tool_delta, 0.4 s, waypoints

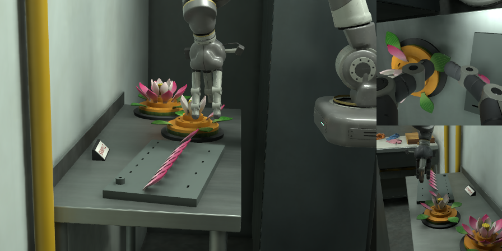R 86 359 1788, 19 91 36, -21 39 -90, 13, tips 0 -19 176, 30 124 157, 0 17 179, -30 125 157. Base. Camera 527, 1 25 97, 100 -2 0

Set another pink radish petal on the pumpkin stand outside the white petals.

R495530505511465417501t500501500i500499501m500500500r500500500 B500500500
